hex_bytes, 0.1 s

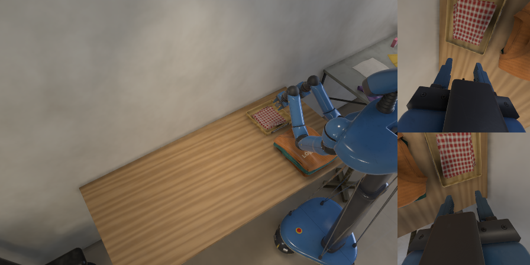R 615 1645 1686, -28 90 35, -49 -44 75, 50. L 481 1647 1602, -23 90 37, 49 44 -76, 50. Base. Camera 2741, -2 77 64, 100 3 0

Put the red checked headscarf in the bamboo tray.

8008197D280080080078E8067EA7CE80080080078A800800800
